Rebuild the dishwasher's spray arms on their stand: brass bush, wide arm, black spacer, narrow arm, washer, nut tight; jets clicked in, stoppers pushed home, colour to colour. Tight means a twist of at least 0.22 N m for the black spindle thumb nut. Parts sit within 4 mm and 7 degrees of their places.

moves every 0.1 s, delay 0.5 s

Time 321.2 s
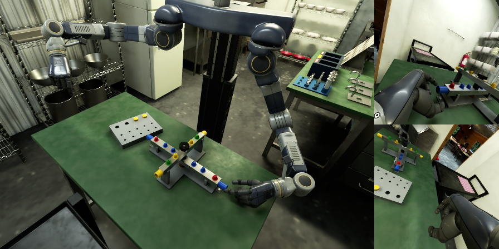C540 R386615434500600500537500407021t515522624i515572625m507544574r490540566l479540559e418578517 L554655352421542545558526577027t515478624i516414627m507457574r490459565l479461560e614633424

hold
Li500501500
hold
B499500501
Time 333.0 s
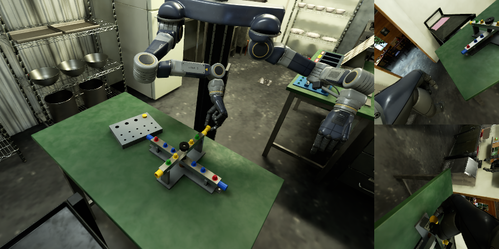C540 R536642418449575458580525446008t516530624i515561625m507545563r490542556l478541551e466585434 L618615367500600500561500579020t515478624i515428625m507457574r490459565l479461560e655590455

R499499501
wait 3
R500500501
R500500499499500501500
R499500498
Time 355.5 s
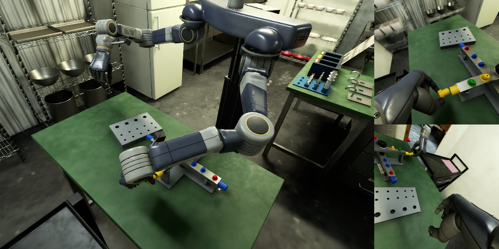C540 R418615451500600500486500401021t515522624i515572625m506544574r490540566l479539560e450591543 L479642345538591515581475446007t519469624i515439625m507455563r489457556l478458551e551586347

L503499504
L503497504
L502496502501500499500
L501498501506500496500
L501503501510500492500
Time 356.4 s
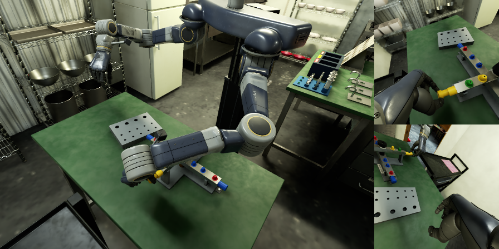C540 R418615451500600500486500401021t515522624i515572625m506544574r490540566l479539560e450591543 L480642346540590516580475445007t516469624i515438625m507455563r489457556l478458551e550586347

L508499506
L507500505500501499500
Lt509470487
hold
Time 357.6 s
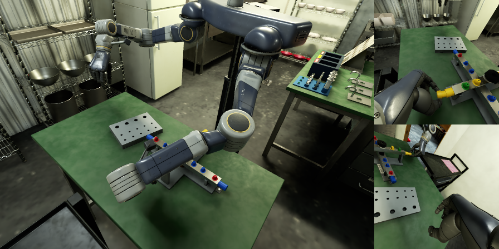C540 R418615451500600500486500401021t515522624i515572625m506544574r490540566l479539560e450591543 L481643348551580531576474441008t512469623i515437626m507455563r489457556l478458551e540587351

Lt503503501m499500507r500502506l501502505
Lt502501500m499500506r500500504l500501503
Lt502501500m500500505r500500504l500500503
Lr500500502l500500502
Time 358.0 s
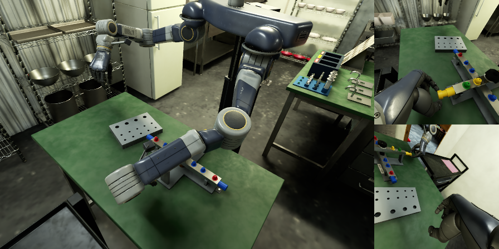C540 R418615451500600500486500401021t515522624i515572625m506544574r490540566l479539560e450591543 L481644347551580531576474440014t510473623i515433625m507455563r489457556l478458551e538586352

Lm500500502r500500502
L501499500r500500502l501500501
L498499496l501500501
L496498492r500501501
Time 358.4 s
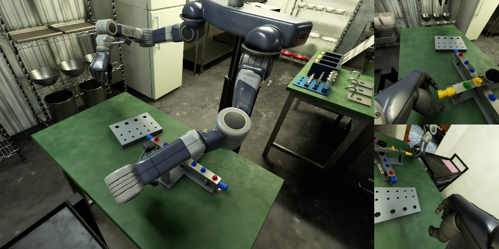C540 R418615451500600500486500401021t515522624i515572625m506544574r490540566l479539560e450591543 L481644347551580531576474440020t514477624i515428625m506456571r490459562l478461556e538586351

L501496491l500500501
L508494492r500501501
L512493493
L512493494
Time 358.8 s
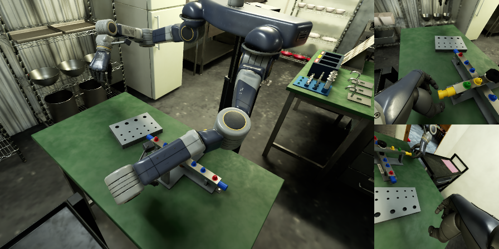C540 R418615451500600500486500401021t515522624i515572625m506544574r490540566l479539560e450591543 L480644347551580531576474440020t515478624i515428625m506457574r490459565l478460558e536586352

L508495499
L505498504
L504500505
L504499505
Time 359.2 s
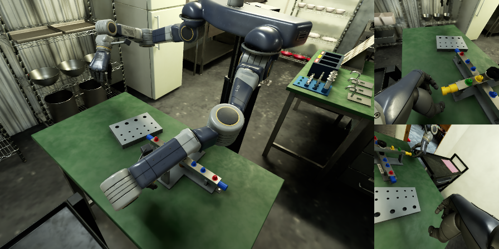C540 R418615451500600500486500401021t515522624i515572625m506544574r490540566l479539560e450591543 L481642342551580531576474441020t515478624i515428625m506457574r490460566l478461559e535584352

L505499506
L506499507
L507499508
L508499509
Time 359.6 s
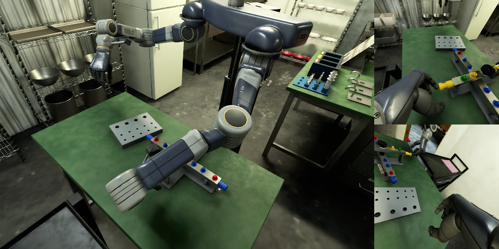C540 R418615451500600500486500401021t515522624i515572625m506544574r490540566l479539560e450591543 L484641342551580531576474440020t515478624i515428625m506457574r490460566l478460559e538585351

Li502503500
hold
Li502505500
hold
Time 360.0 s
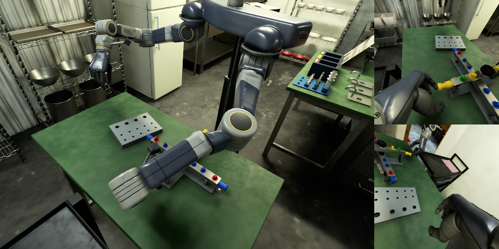C540 R418615451500600500486500401021t515522624i515572625m506544574r490540566l479539560e450591543 L484641342551581531577474441021t515478624i514427625m506457574r490460566l478460559e543585349

Li503506500
L508499507
L510497507i503507500
L509497507
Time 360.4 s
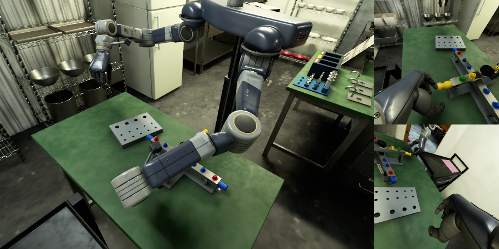C540 R418615451500600500486500401021t515522624i515572625m506544574r490540566l479539560e450591543 L485641343550581531577474442022t515478624i514426625m506457574r490460566l478460559e544586349

L508499508i503506500
L508500509
L508500510i504507499
hold
Li504508499
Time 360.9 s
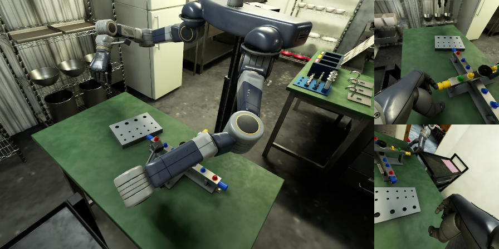C540 R418615451500600500486500401021t515522624i515572625m506544574r490540566l479539560e451591543 L486640343550581531577474442021t515478624i514427626m506457574r490460566l478460559e546586348

hold
hold
L508500509
L509501511i505509499
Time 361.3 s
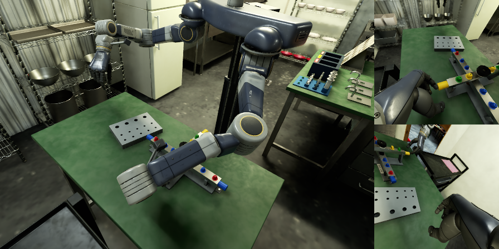C540 R418615451500600500486500401021t515522624i515572625m506544574r490540566l479539560e451591543 L487640344550581531577474442021t515478624i514427626m506457574r490460566l478460559e548587348

hold
hold
Li505509499
hold
L508500509t500505500i506505499
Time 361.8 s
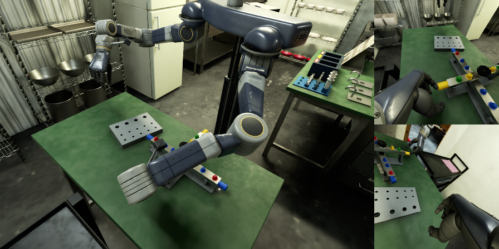C540 R418615451500600500486500401021t515522624i515572625m506544574r490540566l479539560e451591543 L487640344549581531578474443021t515478624i514427626m506457574r490460566l478460559e549587348

L503501502t500513500i507495500
L499499494t500517500i508487501
L507490485499501502500i506486501e491487499
L519482478496499506500i505487500
L531477477495497508500i498494499
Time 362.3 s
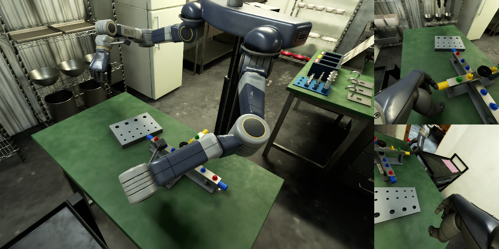C540 R418615451500600500486500401021t515522624i515572625m506544574r490540566l479539560e451591544 L487640344549582531578475443021t515478624i514428625m506457574r490460566l478460559e550587348

L539476481495496509500i495498499
L543476483494495509500i494500500
L544477485494495509500i495501500
L544479486494496509500e550496505
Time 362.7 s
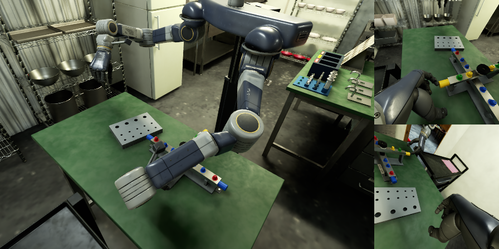C540 R418615452500600500486500401021t515522624i515572625m506544574r490540566l479539560e451591543 L489637339548583530578475443044t515495624i522414626m506456574r490460566l478460559e550583347

L544481485493496509500e547495508
L545483484493495509500e545498512
L546485484493495509500
L546488484492495508500
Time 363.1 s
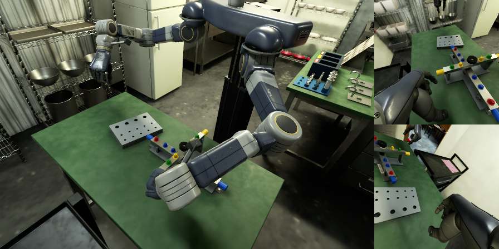C540 R418615451500600500486500401021t515522624i515572625m506544574r490540566l479539560e450591543 L503629331536590525584481449048t515496624i518410625m506456574r490460566l478460559e569582344

L546490484492495508500
L545491485492496508500e532502520
L542493486493496508500
L532495489494496506500
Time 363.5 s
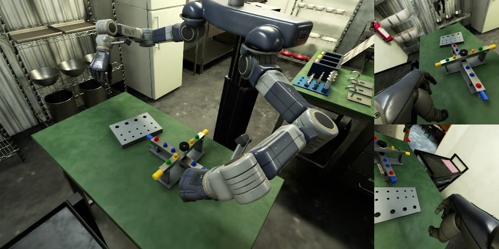C540 R418615451500600500486500401021t515522624i515572625m506544574r490540566l479539560e450591543 L525620322519597516590490458047t515496624i515411625m506456574r490460566l478460559e596582350

L522497493496498503500
L511499497498499501500
hold
hold
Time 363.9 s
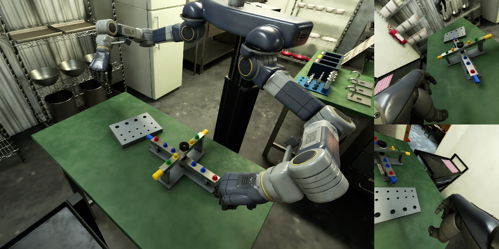C540 R418615451500600500486500401021t515522624i515572625m506544574r490540566l479539560e450591543 L542616315507600506593496465047t515496624i515411625m506456574r490460566l478460559e608583357

hold
hold
hold
L500499502
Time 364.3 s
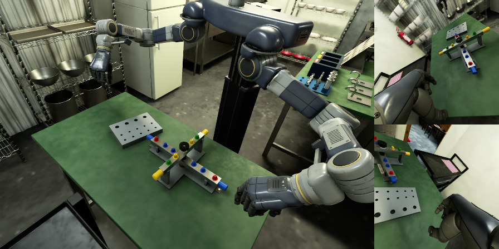C540 R418615451500600500486500401021t515522624i515572625m506544574r490540566l479539560e450591543 L552615311500600500595500469047t515496624i515411625m506456574r490460566l478460559e614585362

hold
hold
hold
hold
hold
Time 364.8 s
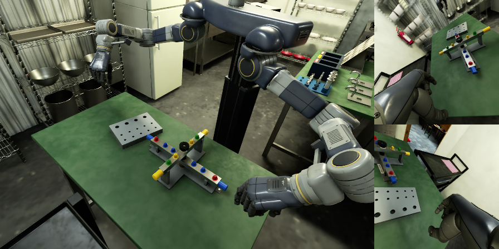C540 R418615451500600500486500401021t515522624i515572625m506544574r490540566l479539560e450591543 L552615311500600500595500469047t515496624i515411625m506456574r490460566l478460559e614585362

hold
hold
hold
hold
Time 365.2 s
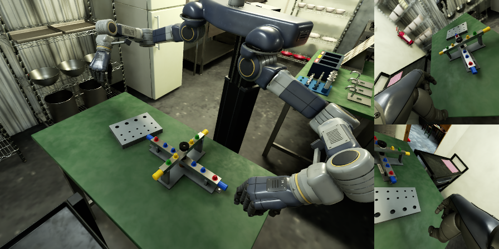C540 R418615451500600500486500401021t515522624i515572625m506544574r490540566l479539560e450591543 L552615312500600500595500469047t515496624i515411625m506456574r490460566l478460559e614585362

hold
hold
hold
hold
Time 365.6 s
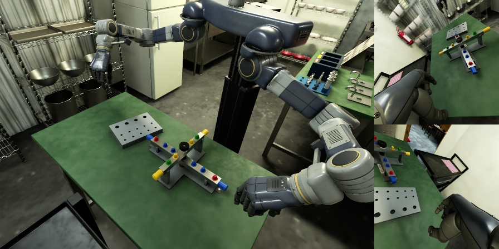C540 R418615451500600500486500401021t515522624i515572625m506544574r490540566l479539560e450591543 L552615312500600500595500469047t515496624i515411625m506456574r490460566l478460559e614585362

done
